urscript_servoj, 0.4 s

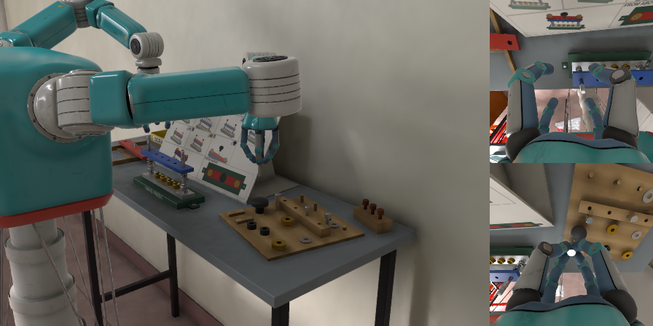R joints 83 62 -72 105 -85 87 16, 463 -242 135, 1 0 -100, -72 -69 -1, 9, tips 0 -10 123, 11 0 123, 0 12 123, -12 0 123. L joints 112 51 -97 117 -71 69 35, 378 118 161, 0 0 -100, 68 -73 0, 70, tips 0 42 124, 42 0 123, 0 -41 123, -42 0 124. Torso joints 396. Base. Camera -266 -1102 506, 59 74 -32, 78 -62 -1
servoj([1.4417, 1.0882, -1.2529, 1.8284, -1.4902, 1.5247, 0.2745]) # right
rq_move(237) # right
set_thumb([0.000, -0.010, 0.123]) # right
set_index([0.011, 0.000, 0.123]) # right
set_middle([0.000, 0.012, 0.123]) # right
set_ring([-0.012, 0.000, 0.123]) # right
servoj([1.9594, 0.8822, -1.6943, 2.0389, -1.2400, 1.2035, 0.6087]) # left
rq_move(113) # left
set_thumb([0.000, 0.042, 0.124]) # left
set_index([0.042, 0.000, 0.123]) # left
set_middle([0.000, -0.041, 0.123]) # left
set_ring([-0.042, 0.000, 0.124]) # left
set_torso([0.396])
set_base([0.000, 0.000, 0.0000])

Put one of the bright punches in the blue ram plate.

servoj([1.5215, 0.8967, -1.2500, 1.8944, -1.4830, 1.5528, 0.5449]) # right
rq_move(255) # right
set_thumb([0.000, -0.001, 0.118]) # right
set_index([-0.003, 0.000, 0.115]) # right
set_middle([0.000, -0.002, 0.115]) # right
set_ring([0.001, 0.000, 0.116]) # right
servoj([1.8923, 1.1255, -1.7674, 2.0676, -1.2882, 1.2139, 0.3618]) # left
set_index([0.043, 0.000, 0.123]) # left
set_middle([0.000, -0.042, 0.123]) # left
set_torso([0.397])
